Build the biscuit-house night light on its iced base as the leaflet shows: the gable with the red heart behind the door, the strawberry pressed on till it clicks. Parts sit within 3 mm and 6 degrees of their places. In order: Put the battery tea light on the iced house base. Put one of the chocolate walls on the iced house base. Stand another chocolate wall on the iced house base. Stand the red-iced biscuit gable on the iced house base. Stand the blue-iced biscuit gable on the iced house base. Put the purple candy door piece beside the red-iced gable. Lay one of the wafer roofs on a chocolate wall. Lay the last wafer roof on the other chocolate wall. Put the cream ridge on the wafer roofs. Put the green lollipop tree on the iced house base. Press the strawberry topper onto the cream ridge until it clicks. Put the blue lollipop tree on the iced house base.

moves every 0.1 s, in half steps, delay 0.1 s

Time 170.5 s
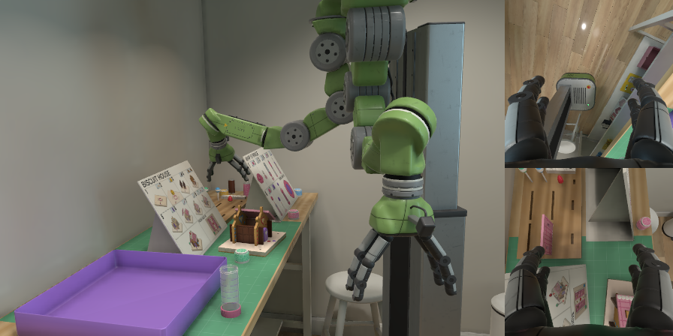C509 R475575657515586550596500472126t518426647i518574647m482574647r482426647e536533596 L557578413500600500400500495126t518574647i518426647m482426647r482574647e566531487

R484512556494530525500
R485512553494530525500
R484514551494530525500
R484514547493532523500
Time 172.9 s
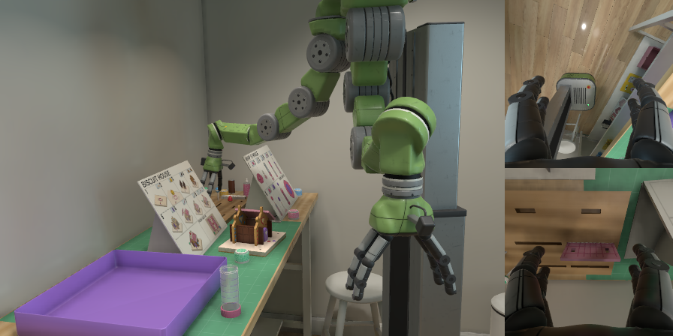C509 R454596685482598506475501403126t518426647i518574647m482574647r482426647e520527627 L557578413500600500400500495126t518574647i518426647m482426647r482574647e566531487

R501500497498502501500
hold
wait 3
R504496498
hold
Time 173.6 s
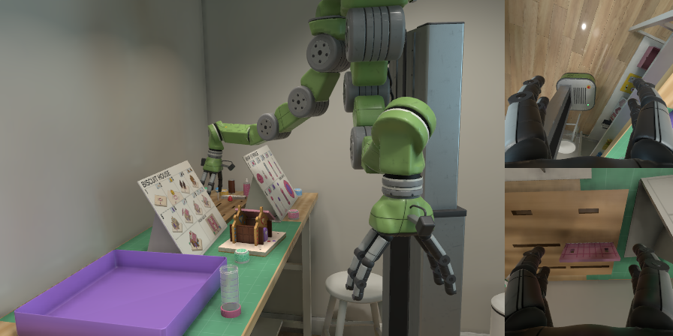C509 R454596685482598505474500403126t518426647i518574647m482574647r482426647e520527628 L557578413500600500400500495126t518574647i518426647m482426647r482574647e566531487

R503496496
hold
hold
R502498499
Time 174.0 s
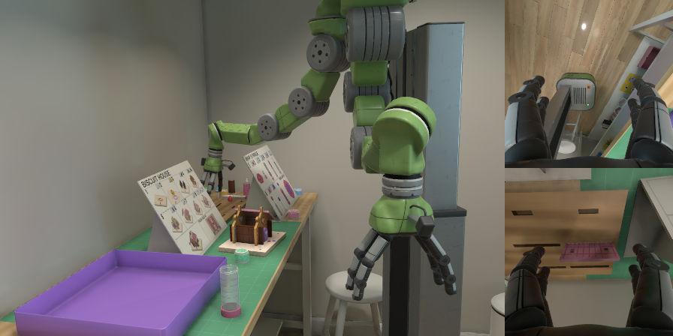C509 R454596685482598505474500403126t518426647i518574647m482574647r482426647e520527628 L557578413500600500400500495126t518574647i518426647m482426647r482574647e566531487

R502504499
R499514498
R497526499
R494534501
R494536501
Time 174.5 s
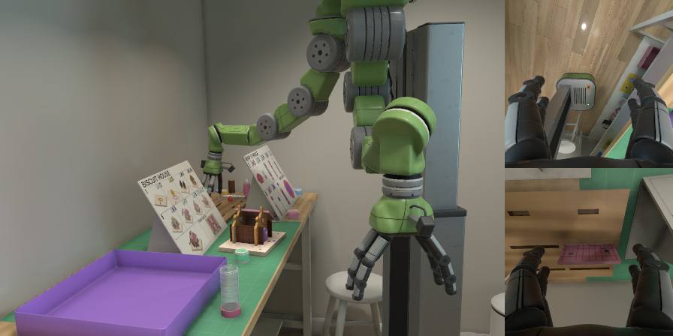C509 R453599685482598505474500403126t518426647i518574647m482574647r482426647e519527628 L557578413500600500400500495126t518574647i518426647m482426647r482574647e566531487

R496528500
R499516498
hold
hold
